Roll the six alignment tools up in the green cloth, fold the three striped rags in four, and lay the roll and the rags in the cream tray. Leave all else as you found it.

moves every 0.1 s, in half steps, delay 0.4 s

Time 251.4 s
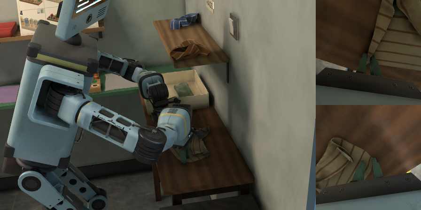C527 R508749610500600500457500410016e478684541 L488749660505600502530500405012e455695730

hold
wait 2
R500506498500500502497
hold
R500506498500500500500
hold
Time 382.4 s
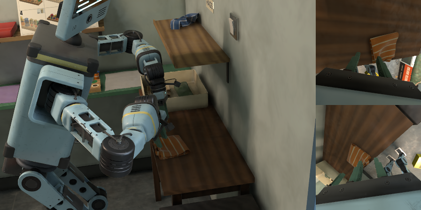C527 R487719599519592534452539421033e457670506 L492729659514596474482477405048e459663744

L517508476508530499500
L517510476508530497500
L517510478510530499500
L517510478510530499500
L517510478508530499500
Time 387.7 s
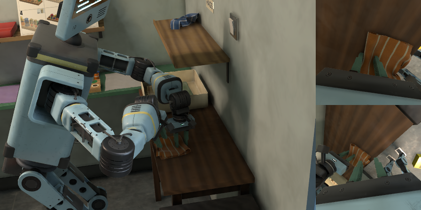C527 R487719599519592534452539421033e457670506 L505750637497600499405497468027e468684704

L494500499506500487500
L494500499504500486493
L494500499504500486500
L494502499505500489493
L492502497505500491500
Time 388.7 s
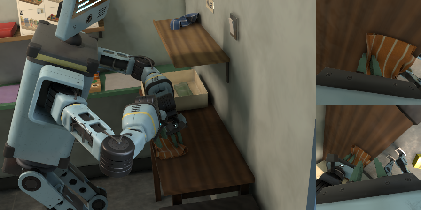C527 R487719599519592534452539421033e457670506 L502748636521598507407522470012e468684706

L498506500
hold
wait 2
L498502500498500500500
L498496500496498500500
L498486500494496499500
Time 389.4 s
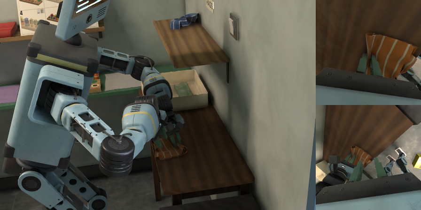C527 R487719599519592534452539421033e457670506 L502748636523597508408524470012e468683706

L496474500492494499500
L494462499492488497500
L490456501492482497500
L486450500492476497500
R500500500 L482448502492470497500
L483454504492468497500
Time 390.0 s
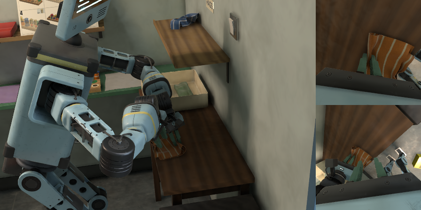C527 R487719599519592534452539421033e457670506 L501744636524597504409524465011e468682709

L489462507490468497500
L491466509486470498500
L491468511484470498500
L490470513482470500500
L492474515480470500500
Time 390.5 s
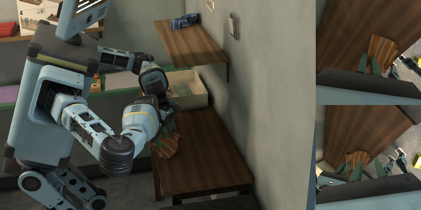C527 R487719599519592534452539421033e457670506 L497731637526597503422523442011e468680712

L494478517480472502500
L494480519480472502500
L495482524480472502500
L495486526481474504500
L497488528479474506500
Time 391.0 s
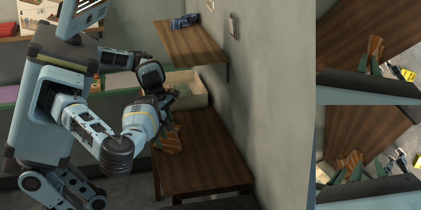C527 R487719599519592534452539421033e457670506 L495724640527596495440513421011e466681718

L497488530479474506500
L498488536479474506500
L498488538477476505500
L497490542475476505500
L499494542477476505500
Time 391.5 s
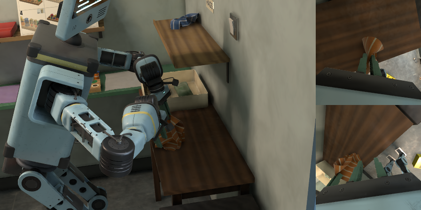C527 R487719599519592534452539421033e457670506 L494719647527595482465493407011e460686731

L500496536481480506500
L501498526487486505500
L500500514
L500500504498498502500
hold
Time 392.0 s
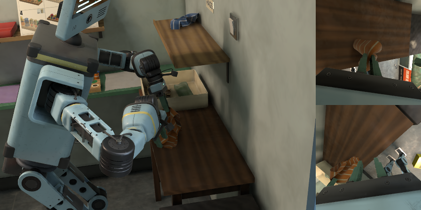C527 R487719599519592534452539421033e457670506 L493716658527591469488471405011e449689744

hold
hold
hold
hold
hold
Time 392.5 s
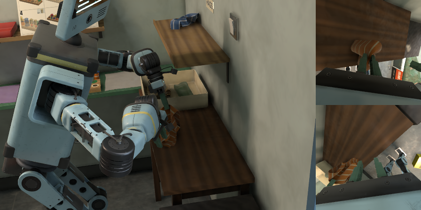C527 R487719599519592534452539421033e457670506 L493716661527590466493467406011e447690746

hold
hold
hold
R502502502498498500500 L501508510494500499500
R503502506498494500500 L500518520488500501500
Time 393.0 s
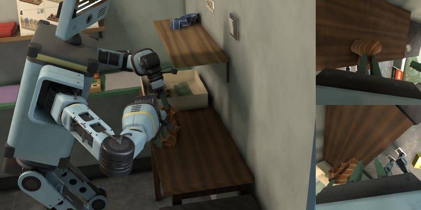C527 R487719599519592534452539421033e457670506 L493716661527590466493467406011e447690746

R507504511496490498500 L498528532483500504500
R507506513496488498500 L498534538481500504500
R507508513496488500500 L497536540482500502500
R509508513494488499500 L498536538486500502500
R508508515494488497500 L498538536492500503500
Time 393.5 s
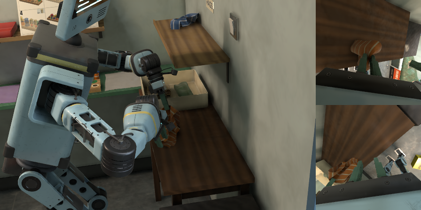C527 R488719600518593533456538419033e458671508 L493719664526588459494460409011e441692751

R506510515494488497500 L498538536
R504510515494488497500 L498540536
R506510515494486497500 L498540534
R506512515496486498500 L497538530
R504512515496486500500 L499532526500500500510
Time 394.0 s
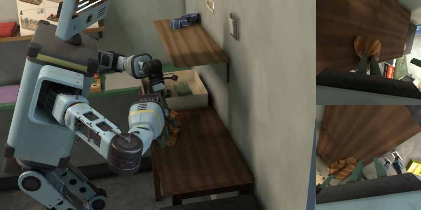C527 R490722604515594531466534412033e463673513 L493730675524583450495450414011e428694759

R504512517494486499500 L498524518
R506512519492486497500 L498516514500498500515
R504512521492484497500 L499508512
R503512523494482497500 L497498512
R505514529494480499500 L492476519
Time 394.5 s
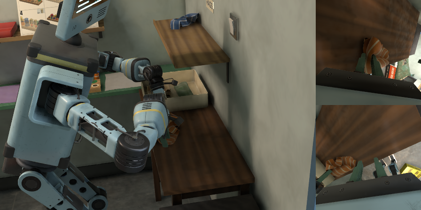C527 R491725608513595528479530407033e468675518 L492739682524583450495449414021e422694762

R504518535492478499500 L487454527
R503520541492474499500 L484440536
R501520542492474499500 L482434538498502498500
R501520546492472499500e528502554 L478434538492506495500
R501520546492472499500 L476440536487508492500
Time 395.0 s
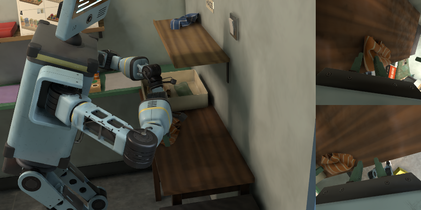C527 R492728614510596524494525403033e472676525 L491736686524583450495450414033e420693764

R500518538494478499500 L478452532485508492500
R499514528496484500500 L483464522485506492500
R500506516498490500500 L493480509491504495500
L498494502
hold
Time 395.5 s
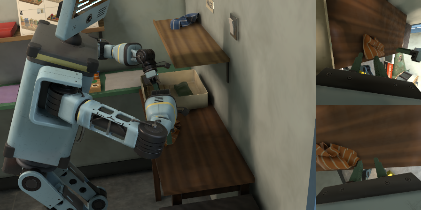C527 R493734627505598519520517404033e480678541 L485718697526578442489443418033e408679774

hold
R495508511496504502500
R491518525490506503503
R488526539485508504500
R485530545483508506500
R486532539485508504500
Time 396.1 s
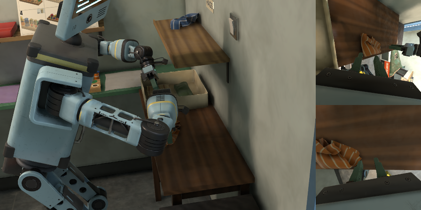C527 R493735629504598518524516404033e481679543 L484716698527574439486440421033e405676775

R489530529488506503500
R494526517
R497524510
R500522504500500500500
R500520504
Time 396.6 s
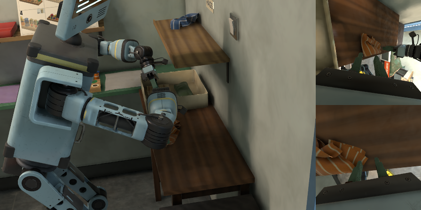C527 R490743639501600504517504402036e484683562 L484716698527575439486440421033e405677775

R500514502
R500510500
hold
hold
hold
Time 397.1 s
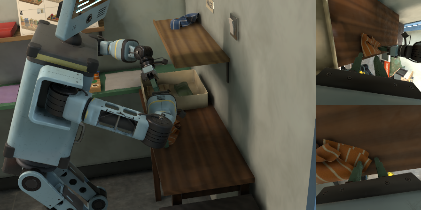C527 R489749641500600502516502401036e484686564 L484716698527574439486440421033e405676775

R500504500500500500497
R502504500
R502504500498500500497
R502504502
R500504502496500500496
R500502502490500499500
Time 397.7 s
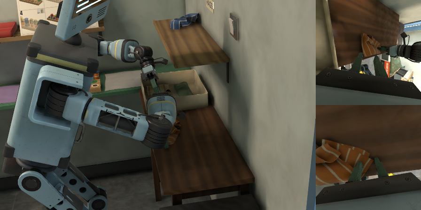C527 R489749641500600503516503401033e483686564 L484716698527574439486440421033e405676775

R500502502484500498496
R500502504482500496500
R500500504480500496495
R500500504478500496500
R498500504476502495494
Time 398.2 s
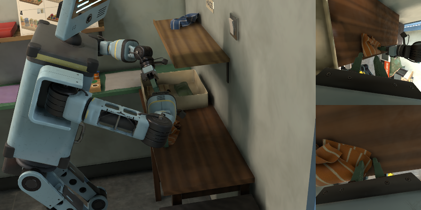C527 R489749642500600498516498401023e484685569 L484716698527575439486440421033e405676775

R497500506476502495500
R497500506478500498497
R499502508482500498500
R499502506486500496495
R500502504488500497500
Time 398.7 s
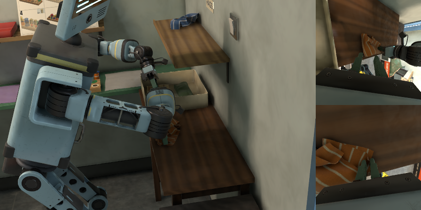C527 R489748643504598479515479403011e484683581 L484716698527575439486440421033e405676775

R500502504490500499500
R498504504494500499500
R498504502496500500500
R500504500
hold
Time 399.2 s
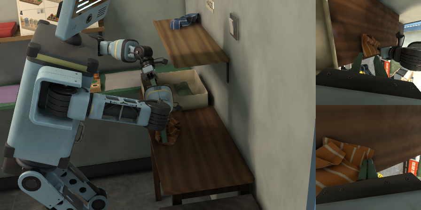C527 R489748645506594465515465408002e483682590 L484716698527575439486440421033e405676775

hold
R500498500504498500500
R500492500508498501500
R502480496512496503500 L498498500500502498500
R505470492514496504500 L496496500499504494500
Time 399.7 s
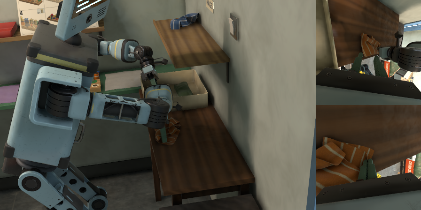C527 R489748645506593463514462409002e483682591 L484716698527574439486440421033e405676775

R503460488514492502500 L496496498499504492500
R504454484514488500500 L496496498499506490500
R504444478517484496500 L498492496497508488500
R505438470519480494500e516460429 L499488492498510484500
R506432464519474490500 L499486488496514479500
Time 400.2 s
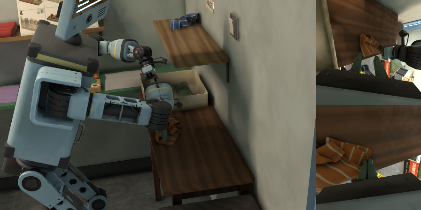C527 R489742644506596473519472406002e485679583 L483715698528573438482440422033e404676776

R506428460515472488500 L498486486497514477500
R508428461510472487500 L500488484497514475500
R508430461506472487500 L500488482497516475500
R511430459502472486500 L502490478497516475500
R513428459498470486500 L503490470497516473500
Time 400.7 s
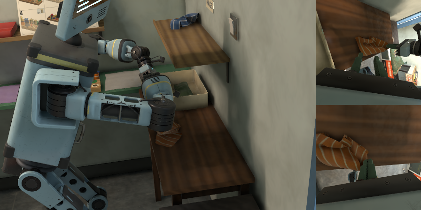C527 R490724635518598492537486408002e489669564 L483712696533566433465443426033e401675777

R513430457496468485500 L504490464495518471500
R513430459494466483500 L505490458495518469500
R512430461494468483500 L503492454495518471500e513526489
R512430465494470485500 L503494454495518471500e518528486
R514432469492470485500 L505494454497518472500
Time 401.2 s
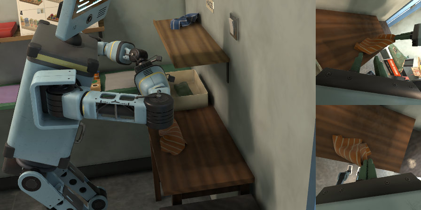C527 R493705624532595500559480422002e487657549 L484709689537555425440452435033e401678776

R515434476492472485500 L505498452497516473500
R518432480492476485500 L508498451497516473500
R522432482490478485500 L508500447495516473500
R528432485488478485500 L508502445495516475500
R532436487488478485500e485462486 L510506445497516477500
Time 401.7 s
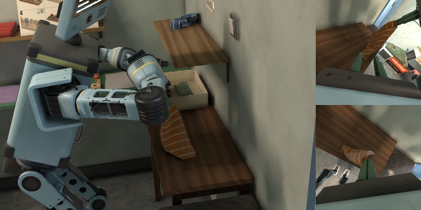C527 R496686615545589506575466444002e483646537 L485707676537542417420469448033e405686772

R531442491490482485500 L510506449498514478500
R527450495489484487500 L507506455498512480500
R522460498491488489500 L506504462498510484500
R518468502493490491500 L506504468497508488500
R514476504495492493500 L505502474497506490500
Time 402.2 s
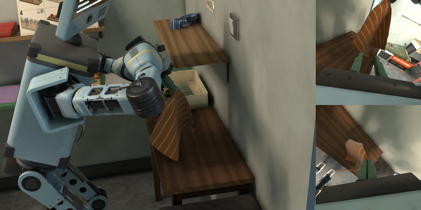C527 R504669612556583507579450463002e479637533 L487708661533531411408488462033e413699763

R512480503496494496500 L504502478499504492500
R508486503498496496500 L504504486499502494500
R504492502498498498500 L501502492498502498500
R502498502
L500500498
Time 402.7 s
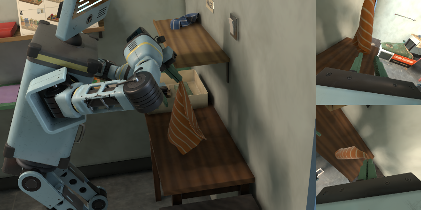C527 R508660612561579508578443474002e479633533 L489709653530525408405499469033e417705757

hold
hold
hold
hold
hold
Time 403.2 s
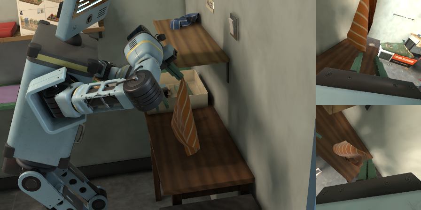C527 R509659612561579508577442475002e479633534 L489709652529524407405499470033e417706756

hold
hold
hold
hold
hold
